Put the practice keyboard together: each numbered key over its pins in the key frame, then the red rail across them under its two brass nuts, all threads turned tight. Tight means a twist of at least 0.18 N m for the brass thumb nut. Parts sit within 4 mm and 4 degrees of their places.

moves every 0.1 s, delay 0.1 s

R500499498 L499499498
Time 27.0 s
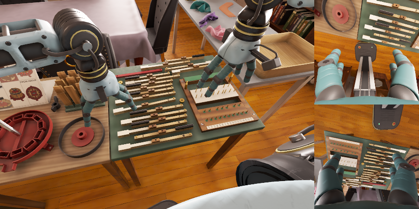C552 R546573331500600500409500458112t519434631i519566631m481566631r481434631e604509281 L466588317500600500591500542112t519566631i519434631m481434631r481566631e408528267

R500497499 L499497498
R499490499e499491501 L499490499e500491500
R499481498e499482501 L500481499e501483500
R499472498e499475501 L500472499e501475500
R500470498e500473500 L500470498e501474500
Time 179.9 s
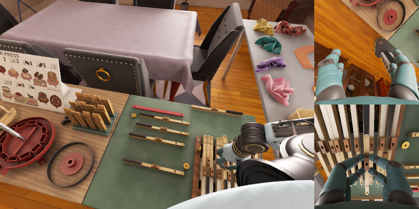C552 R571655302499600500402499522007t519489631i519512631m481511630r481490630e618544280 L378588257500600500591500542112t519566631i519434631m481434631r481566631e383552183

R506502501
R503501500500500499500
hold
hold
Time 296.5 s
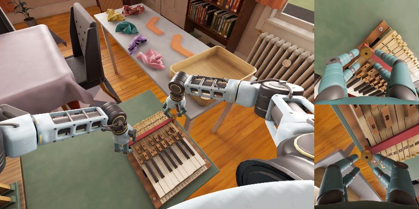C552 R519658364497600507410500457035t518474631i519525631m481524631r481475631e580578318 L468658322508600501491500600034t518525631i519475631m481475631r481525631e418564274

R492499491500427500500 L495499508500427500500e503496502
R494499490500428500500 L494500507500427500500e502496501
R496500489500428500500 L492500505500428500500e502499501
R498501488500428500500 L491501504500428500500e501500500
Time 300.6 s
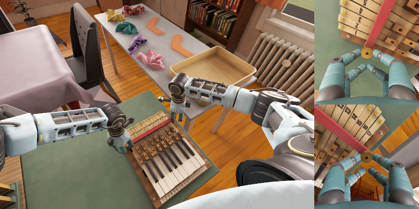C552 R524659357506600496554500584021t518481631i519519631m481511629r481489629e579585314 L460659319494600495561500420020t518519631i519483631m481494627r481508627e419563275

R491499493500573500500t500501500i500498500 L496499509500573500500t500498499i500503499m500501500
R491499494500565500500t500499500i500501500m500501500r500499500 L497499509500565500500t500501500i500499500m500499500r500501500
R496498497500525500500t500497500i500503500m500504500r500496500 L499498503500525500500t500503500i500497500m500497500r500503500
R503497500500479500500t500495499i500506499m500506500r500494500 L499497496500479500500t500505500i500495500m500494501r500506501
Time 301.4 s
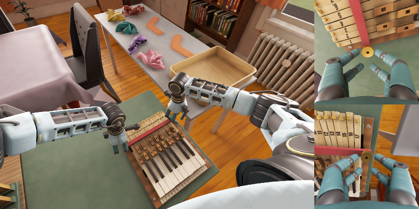C552 R524659357506600496554500584035t518474631i519526631m481522630r481478631e580585314 L460659319494600495560500420035t519527631i519475631m481480630r481520630e418563275

R502499509500427500500r500497500 L509499492500427500500e500501500
R501499509500427499500m500502500 L510499494501427500500m500497501r500503501
R498499509500428500500 L510500497500428500500
R496499508500428500500 L510500499500428500500
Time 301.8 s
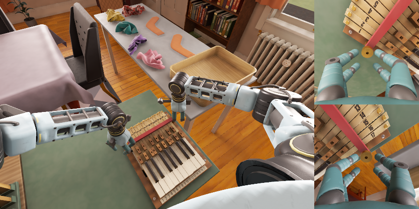C552 R525658360508600501482500598035t518474631i519525631m481524631r481475631e580582316 L463658317499600492599500483034t519525631i519475631m481476631r481524631e418563274

R493499507500428500500 L509500501500428500500
R492499506500428500500 L509499503500428500500
R491499504500428500500e498492505 L507499505500428500500
R490499502500428500500 L506499507500427500500
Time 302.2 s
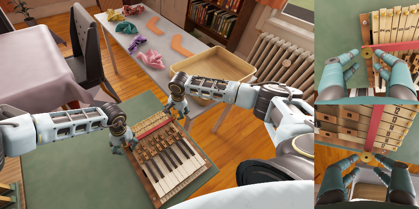C552 R522658363503600507409500541035t518474631i519525631m481525631r481475631e580580317 L467658319506600494570500572034t519525631i519475631m481475631r481525631e418564274

R489499500501427500500 L504499508500427500500
R489499498501427500500 L503500509500427500500
R490499495500427500500 L500500509500428500500e503497502
R491499493500428500500 L498500509501428500500
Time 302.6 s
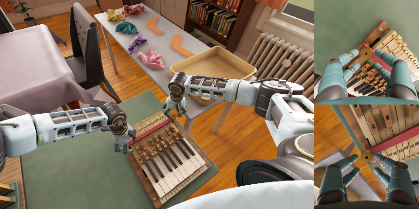C552 R519658364497600508406500467035t518474631i519525631m481525631r481475631e580578318 L468658322508600499501501600034t519525631i519475631m481475631r481525631e418564274

R492499491500428500500 L495499508501428500500
R494499490500428500500 L494499507500428500500
R496499489500428500500 L492500505500427500500
R498500489500427500500e497494504 L490501504500427500500
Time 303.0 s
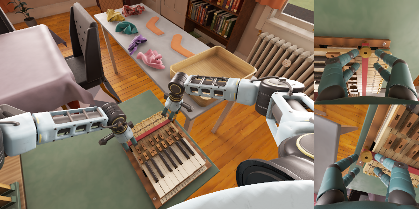C552 R516659360493600502473500404035t518474631i519525631m481525631r481475631e580577319 L466659325505600506419500558034t519525631i519475631m481475631r481525631e419563275

R500501489500427500500 L489501502500427500500
R502501489500431500500t500506500i500495500m500496500r500505500 L489501500500432500500t500495500i500505500m500505500r500494500
R501501492500452500500 L492501499500452500500
R501500495500475500500t500506500i500495500m500496500 L496500498500475500500i500505500m500505500
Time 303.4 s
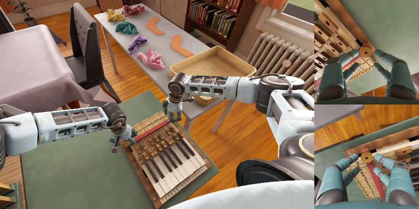C552 R517659357493600496550500413028t518478631i519523631m481523631r481478631e579575319 L463659326499600507401500483028t519522631i519478631m481478631r481522631e419563275

Rt500505500i500495500m500496500r500504500 Lt500495500i500505500m500505500r500495500
Ri500495500m500496500r500504500 L499499498500498500500t500499500i500503499m500502499r500497499
Rt500501499m500496500 Lt500496499i500508498m500506498r500493498
Rt500504498i500495498m500497499r500503499 Lt500496498i500510497m500508497r500492497
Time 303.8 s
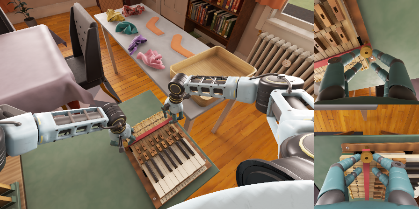C552 R517659357493600495556500417022t518481632i519520632m481519631r481482631e579575319 L463659326498600507403500476024t519519631i519479631m481482631r481518631e419563275

Rt500507497i500491496m500493497r500507497 Lt500497499i500507498m500505499r500495498
Rt500510497i500486495m500490496r500511496 Lt500496499i500509497m500505499r500495499
hold
Rt500510497 Lr500498500
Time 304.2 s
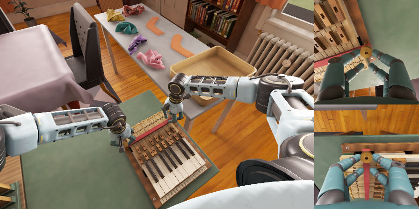C552 R517660357493600495556500417020t518482631i519519631m481512628r481489628e579575319 L463659326498600507403500476022t519518630i519480631m481488629r481511629e419563275

Lt500496499i500511497m500502499r500498499
Rr500501500 Lt500495499i500512496m500503499r500497499
Lt500494498i500513495m500504498r500496498
R499498499500504500500 L500499499500504500500t500493498i500515495m500505498r500495498
R498498502500523500500 L503499499500524500500m500503499
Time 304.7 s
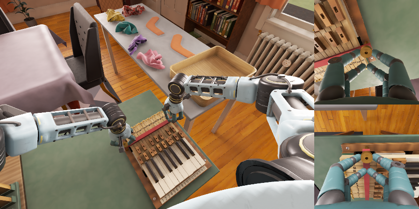C552 R517659357493600495555500416020t518482631i519519631m481508627r481493627e579575319 L463659326498600507403500477021t519517630i519480631m481492627r481507628e419563275

R497499505500546500500 L506499498500547500500r500498499
R498499507501564500500 L509499497501564500500t500495498i500512496m500499500r500501500
R499499509501571500500t501508498i500487496m500500501r500499500 L509499495501571500500m500500501r500501500
R502498509500572500500i500488496m500501501e499502500 L508499493500573500500i500513496m500501500
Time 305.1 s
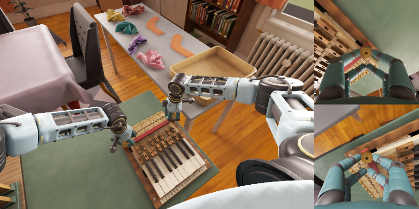C552 R516659359492600501495500400020t518483631i519519631m481508627r481493627e579577318 L466659326503600507408500539021t519517630i519480631m481492628r481507627e419564274

R503499508500573500500t501507498 L507499491500573500500t500494498i500514495r500499499
R506499507500573500500i500489496m500502501r500498501 L505499490500573500500i500515495m500502499r500498499
R507499506500573500500t500506498i500490497m500503501r500497501 L503499489500573500500r500497499
R509499504500572500500t500505498i500491497m500504501r500496501 L500499488500573500500e500500500
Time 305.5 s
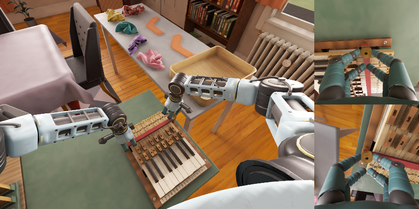C552 R518659363495600507415500448020t519483631i519519631m481510628r481491628e579577318 L468659323507600502480500598020t519517630i519481631m481493628r481507627e418565274

R509499502500572500500i500492497r500496501 L498499488500573500500e501499501
R510499500500572499500t500504499 L496499488500573500500
R509499498500573499500t500506498i500488496m500498499r500502500 L494499489500573500500
R509499495500573500500t500508497i500486495m500496498r500505498e498504498 L492499491500572500500
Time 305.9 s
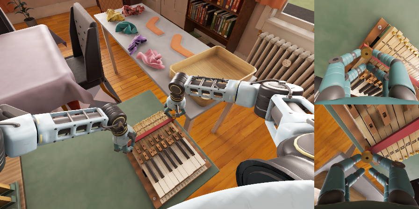C552 R521659364502600507402500520021t519483631i519520631m481513629r481488629e579580317 L467659319507600496553500585020t519518630i519482631m481492628r481506627e418564274

R508498493500573500500i500485495m500495498 L490499493500572500500i500512496r500499500
R507498492500572500500t500510497i500485495m500496499r500505498 L489499495500573500500
R505499490500572500500t500509497 L489499496500573500500
R503499489500572500500r500501500 L488499499500573500500
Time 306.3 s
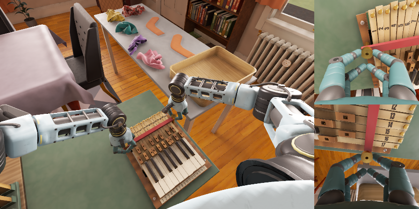C552 R524660361507600503461500592020t518482631i519519631m481508627r481493627e579582316 L464660317501600492600500505020t519519631i519483631m481492628r481507628e418564274

R501498489500573500500i500486495 L488499501500573500500
R499498489500573500500t500508498i500487496m500500501r500499501e498507497 L489499503500573500500
R497499489500573499500i500488496m500501501r500498501e498507497 L490499505500572500500
R495499490500572499500t500508498i500489497m500502501e498507497 L492499507500572500500
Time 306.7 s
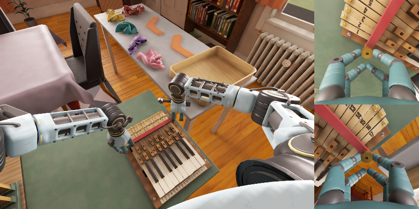C552 R524659357507600496545500589020t518482631i519518631m481509628r481492628e579584314 L461659319495600494569499427020t519519631i519483631m481492628r481507628e418564275

R493499490500572500500t500506498i500493497 L493499508501572500500t500493498i500508497
R491499492500573500500t500502499i500498499m500500499r500501500 L495499509501573500500t500498499i500503499m500501500r500499500
R491499494500565500500t500499500i500501500r500500499 L497499508501565500500t500501500i500499500m500499500r500501500
R497497497500525500500t500497500i500503500m500502500r500498500 L498498503500525500500t500503500i500497500m500497500r500503500
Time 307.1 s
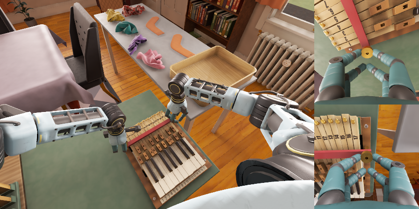C552 R522659355502600492593501536022t518481631i519519631m481509628r481492628e579587312 L459659322492600500502500400022t519520631i519482631m481492628r481507628e419563275

R503496500501479500500t500495500i500505500m500505501r500495500 L500497496500479500500t500505500i500495500m500494500r500506500e502497501
R507497503501444500500t500492500i500508500m500512503r500488503 L501497491500444500500t500507500i500493500m500488502r500513502
R508498505501431500500t500495500i500504500m500512503r500487503 L503498489500431500500t500505500i500495500m500487503r500514503
R507499506500428499500t500498500m500511502r500488503 L505499489500428500500t500501500m500489503r500512503
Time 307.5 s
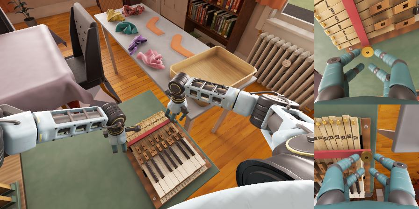C552 R524659357506600495563500578036t518474632i519526631m481519630r481481630e580586313 L460659320494600496551500414035t519527631i519476631m481481630r481519630e419562275

R504499508500427499500m500507501e499490508 L507499490500427500500m500493502r500508502
R501499509500427500500e498490508 L508499492500427500500m500496501
R500499510500428500500e499490507 L509500494500427500500
R498499509500428500500r500498500 L510500497500428500500m500498500
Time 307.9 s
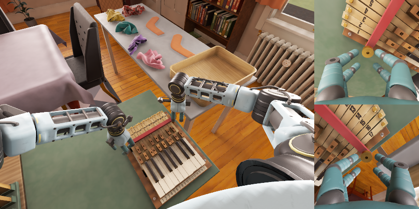C552 R525659360508600501482500598035t518474631i519526631m481524631r481476631e580583315 L463659317499600492599500483034t519526631i519475631m481476631r481524631e418563274

R497499508500428500500 L511500499500428500500r500501500
R494499507500427500500m500501501 L510499501500428500500
R492498506500428500500 L509499503500428500500
R490499504500428500500 L507499505500427500500e501499501
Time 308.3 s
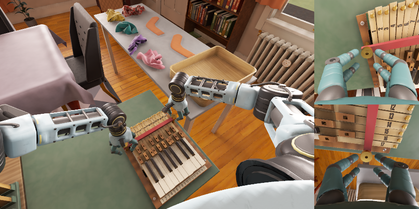C552 R523659363504600507414500550035t518474631i519526631m481525631r481475631e580580316 L467659318505600494577500564034t519526631i519475631m481475631r481525631e418565274

R490499502500428500500 L506499507500427500500
R489499500501427500500e498493505 L504499508500427500500
R490499497501427500500e498492505 L503499509500428500500
R490499495501428500500 L500499509500428500500
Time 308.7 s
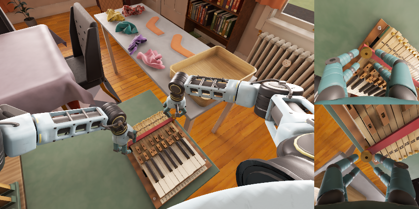C552 R519659363497600508406500467035t518474631i519526631m481525632r481475631e580578318 L468659322508600500502500600034t519526631i519475631m481475631r481525631e418564274

R491499493500428500500 L498500509500428500500
R492499492500428500500 L495500508500428500500
R494499490500427500500 L493500507500428500500
R495500489500427500500 L491500505500427500500
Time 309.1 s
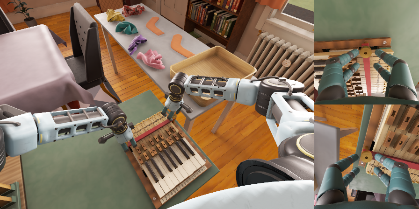C552 R517659361493600504453500412035t518474631i519526631m481525632r481475631e580577318 L467659325506600505433500574034t519526631i519475631m481475631r481525631e419563275

R498500488500428500500 L490500504500427500500
R500501488500428500500 L490501502500427500500
R502501489500432500500t500506500i500495500m500494500r500505500e497495504 L490501500500432500500t500495500i500505500m500505500r500495500
R502500492500451500500 L493501499500452501500
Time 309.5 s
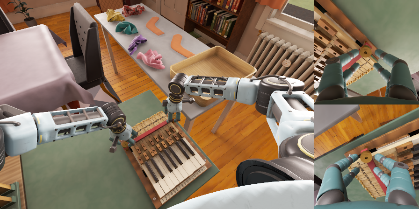C552 R517659357493600496544500410031t518477632i519524631m481523632r481476631e579576319 L463659326500600507401500489031t519524631i519477631m481476631r481523631e419563275

Rt500506500i500495500m500494500 L496500498500474500500i500505500m500505500r500495500
R500499498t500505500i500495500m500495500r500505500 Lt500496500i500505500m500505500r500495500
Rt500501499i500495500r500504500 Lt500496500i500501500m500504500r500496500
Rt500504498i500495498m500495498r500504499 Lt500499500i500503499m500502499r500498499
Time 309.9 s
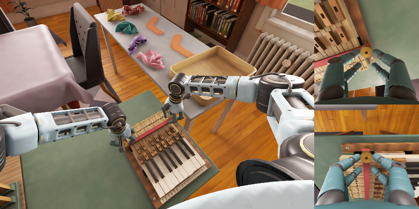C552 R517659357493600495556500417023t518480631i519520631m481517632r481482631e579575320 L463659326499600507403500475023t519519631i519480631m481482631r481518631e419563275

Rt500507497i500491496m500491496r500507497 Lt500497499i500508498m500506498r500494498
Rt500509497i500490496m500490496r500509497 Lt500494497i500514495m500510496r500490496
Ri500489496m500491496r500508497 Lm500510496r500490496
Rm500494498 Lt500492498i500515495m500509497r500491497
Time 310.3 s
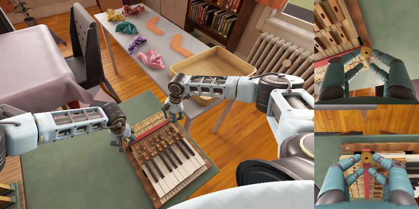C552 R517660357493600495555500417021t518482631i519519630m481509628r481489628e579575319 L463659326499600507403500476021t519518630i519481631m481489628r481510628e419564274

Rt500508498m500497499
hold
Rt500509498i500488496r500501500
Rm500499500
R499499499501503500500 L500499499501504501500
R498499502501523500500 L503499499501524500500
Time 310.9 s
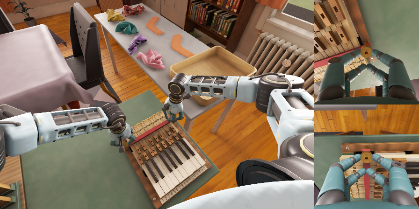C552 R517659357493600495555500417020t518482631i519519630m481506627r481491628e579575319 L463659326499600507403500476020t519517631i519481631m481493627r481507627e419563275

R498499505500546500500 L506499498500547500500
R498499508500564500500t501507497i500490497m500501500r500499500 L508500497500564500500e502500501
R499499509500571500500t501506498i500491498m500502501r500498501 L509500495500571500500t499494498i500514495m500501500r500499500
R501499508500572500500t501505498i500492498m500503501 L508499493500573500500t499495498i500513495m500500501r500500501
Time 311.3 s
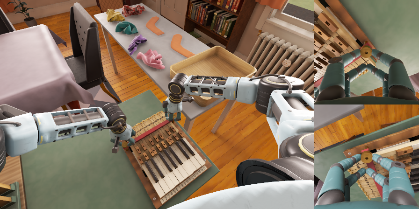C552 R516660360492600500495500400021t518482631i519519631m481507627r481490628e579576319 L466659326503600507408500539020t519517630i519481631m481493627r481507627e419563275

R504499508500573500500i500490497m500502501 L506499491500573500500
R506499507500573500500t500506498i500489496m500501500 L504499490500573500500i500512496r500501500
R507499506500573500500m500499499r500501499e499503499 L502499489500573500500t500496499m500499500
R508499504500572500500t500507498i500488496m500498499r500502499e499503499 L500499488500573500500r500501500
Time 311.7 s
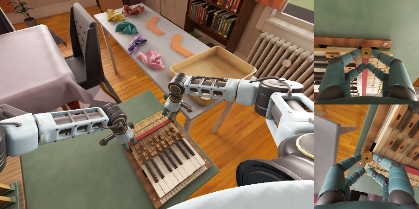C552 R517660362494600506428500431021t519482631i519519631m481508628r481489628e579578318 L468659323507600503459500591020t518517630i519481631m481492628r481508628e418564274

R509499502500572500500i500487496m500497499r500503499e499503499 L498499488500573500500
R510499500500573500500 L496499489500573500500t501495498
R510499498500573499500t500508497i500487495 L494500490500573500500
R509499496500573499500t500507498i500488496 L492500491500573500500
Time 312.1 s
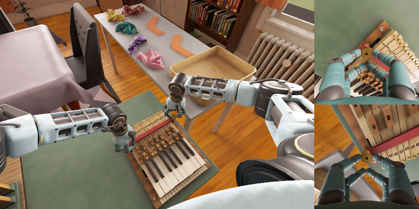C552 R521660364500600508400499510020t519482631i519519631m481506627r481491628e580579317 L468659320507600496543500590021t518518631i519481631m481491628r481508628e418565274

R508499494500572500500m500501500r500499500 L490499492500572500500t500493498i499513496m500502499r500498499
R507499492500572500500t500506498i501489496 L489499494500572500500t500492498m500503499r500497499
R506499490500572500500e500505497 L488499497500573500500
R504499489500573500500r500499500 L488500499500573500500i499512496
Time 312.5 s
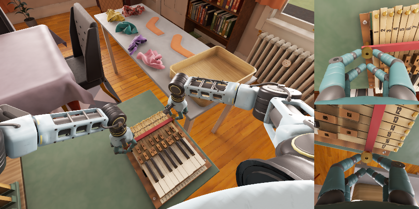C552 R524660362506600504451500587020t519482631i519519631m481507627r481491628e580582316 L464659317501600492599500516020t519519631i519483631m481493628r481507628e418565274

R502499489500573500500t500507498i501489496 L488499501500573500500
R499499488500573500500i501488496m500499500r500501500 L489499503500572500500t500492497i499510496m500501499r500499499
R497499489500572499500t500508497r500502499 L490499505500573500500
R495498489500572499500m500498499 L492500507500573500500i499508497m500499500r500501500e505495503
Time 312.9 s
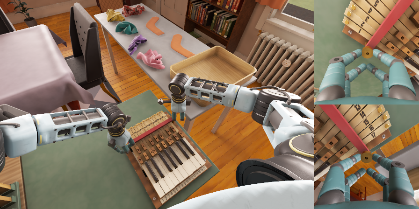C552 R525660358507600498525500597020t519482631i519518631m481507627r481490628e579585314 L461659318496600493583500444020t519520631i519483631m481493627r481507627e418564274

R493499490500572500500t500506498i501491497m500499500 L493499508500573500500t500494498i499506498
R491499492500573500500t500502500i500497499m500500499r500500501e498507496 L495499509500572500500t500498499i500502499m500500501r500500501
R491498494500565500500t500499500i500501500m500502500r500498500 L497499508501564500500t500501500i500499500m500499500r500501500
R496497497500524500500t500497500i500503500m500504501r500496501 L498498503501524500500t500504500i500497500m500497500r500503500
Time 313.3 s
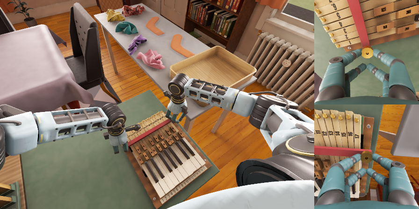C552 R522660355503600493589500545021t518481631i519519631m481506627r481491628e579587312 L459660321493600498512499401022t519520631i519482631m481492628r481508628e419562275

R503496500501478500500t500495500i500505500m500506501r500494501 L499497496501478500500t500505500i500496500m500495500r500505500
R507497503501443500500t500493500i500508500m500513503r500489502 L501497491500443500500t499507500i500493500m500488502r500512502
R508498505500429500500t500496500i500505500m500514503r500489502 L504498489500429500500t499504500i500495500m500487503r500513503
R507499507500426499500i500502500m500512503r500490502 L506499489500426500500t499500500m500489503r500512503
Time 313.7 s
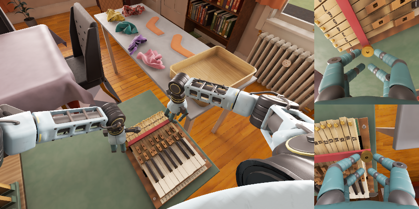C552 R524659356505600495570500571035t518475631i519526631m481517629r481482629e580586313 L460659320493600497543500410034t519527631i519476631m481483629r481517629e419563275

R505499509500426500500m500508502 L507499490500426500500m500493502
R502499509500426500500r500496501e499489507 L508500492500426500500m500496501e501502500
R499499509500426500500 L509499494500426500500r500502500
R497499509500426500500 L510499497500426500500m500498500r500502500
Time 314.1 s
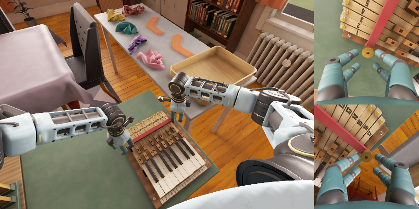C552 R525659359508600500500500600034t518475631i519526631m481524631r481476630e580582315 L462659318497600493594500466034t518525631i519475631m481477631r481524631e418563275

R496499508500426500500m500501500 L510499499500426500500
R494499507500426500500 L510500502500426500500
R492498506501426500500 L509500504500426500500
R490499503500426500500 L508500506500426500500
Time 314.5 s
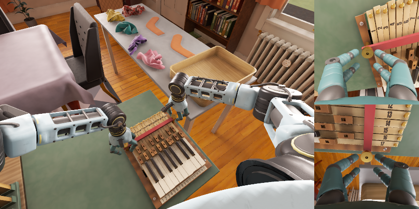C552 R523659363505600506423500564034t518475631i519525631m481525631r481476631e580581316 L466659318504600493586500550034t518525631i519475631m481475631r481525631e418565274

R489499501500426500500e499492505 L506499507500426500500
R489499499500426500500 L504499508500426500500e502498501
R489499497500426500500 L501499509500426500500
R490500495500426500500 L499500509501426500500
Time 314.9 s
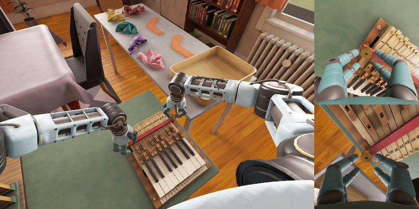C552 R519659363498600507404500471034t518475631i519525631m481525631r481476631e580578318 L468659322508600499505501600034t518525631i519475631m481475631r481525631e419564274

R491501493500426500500 L497501509501426500500
R493501491500426500500 L495501508501426500500
R495501490501430500500 L493501507500430500500
R496500493501451500500 L494501504500451500500
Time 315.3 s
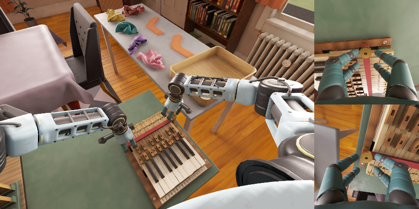C552 R517660361493600503461500408034t518475631i519525631m481525631r481476631e579577318 L467660325505600506427500568034t518525631i519475631m481475631r481525631e419564275

R498500495500474500500 L497500501500474500500
hold
hold
hold
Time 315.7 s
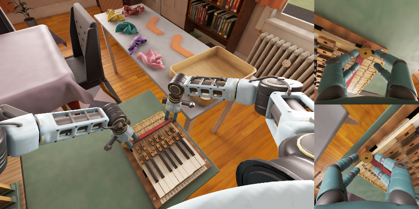C552 R516660360492600501483500401034t518475631i519525631m481525631r481476631e579577319 L466660326504600507413500550034t518525631i519475631m481475631r481525631e419564275

hold
R500498499 L500499498
Rt500506500i500495500m500494500r500505500 L501499497t500495500i500506500m500506500r500495500
Rt500503499i500497499m500496499r500503499 Lt500497500i500504499m500504499r500497499
Rt500512497i500483495m500482495r500517495 Lt500489497i500517495m500517495r500483495
Rt500505500i500496500m500495500r500504500 Lt500496500i500505500m500505500r500496500
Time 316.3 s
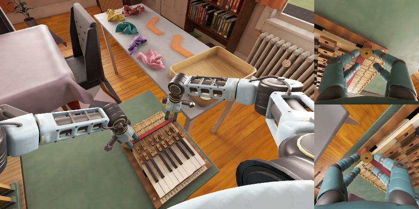C552 R516660360493600501483500402028t518479631i519522630m481521631r481479630e579577319 L466660325504600507413500550027t518522631i519479631m481479631r481522631e419564275

Rt500501501i500501501r500502501 Lt500497501i500498501r500498501
Rt500497501i500503501m500501502r500499503 Lt500503501m500500502r500500502
Rt500504499i500494499m500496499r500503500
Rt500515494i500477491m500480491r500520491 Lt500492497i500514495m500511496r500489496
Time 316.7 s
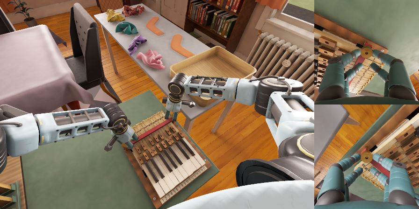C552 R516660360493600501483500402025t518480631i519521631m481515631r481484631e579577319 L466660325504600507414500550026t518521631i519479631m481485631r481516631e419564275

Rt500526488i500464481m500467480r500533480 Lt500480492i500530487m500525487r500475488
Rt500527486i500461477m500467478r500533478 Lt500471486i500540476m500535476r500465477
R499499499500503500500t500527487m500474482r500526482 L500498498500503500500m500528480r500472481
R500498501500520500500t500526487m500475483r500525483 L502498496500520500500i500539476m500525482
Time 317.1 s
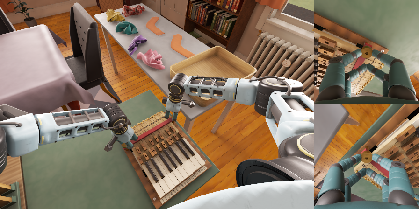C552 R516660360492600501482500402019t518483630i519518630m481504626r481494626e579577318 L466660325504600506414500551018t518517630i519483630m481496626r481505626e419564274

R502498504501539500500m500476483 L504498494500539500500i500538476m500525483r500475483
R503498505501553500500t500525488i500463478m500476484r500524484e500501500 L505498492500553500500t501475488i500538477m500524484
R504498505501559500500 L504498491500559500500r500476484e501500501
R506498505500560500500t500524489i500464479m500477485 L503498490500560500500e501500501
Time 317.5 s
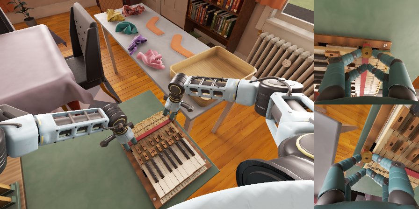C552 R518659362495600506428500430019t518483630i519518630m481504626r481494627e580577318 L468659323507600503459500591018t519517630i519483630m481496626r481505626e419564274

R507498504500560500500 L502498490500560500500e501500500
R507498502500560500500r500523485 L500498489500560500500t499476488i500537478m500523484r500477484e501501500
R508498501500559500500t501523489i500465480m500478485 L498498490500559499500
R507498500500552500500i500466481m500478486r500522486 L497498491500552500500
